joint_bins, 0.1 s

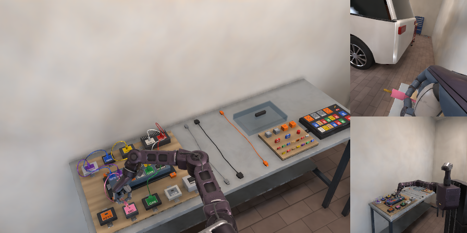R joints 78 68 -82 74 132 -67 -30, 494 -308 169, -28 43 -86, 83 56 1, 0, tips 13 30 91, 16 43 91, 5 38 53, -8 36 47, -18 35 43. Torso joints 692. Base. Camera 28 376 1311, 23 -72 -65, -97 -25 -6

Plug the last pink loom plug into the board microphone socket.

129 132 129 136 119 135 126 0 128 128 128 128 128 128 128 128 128 128 128 128 128 128 128 128 128 128 128
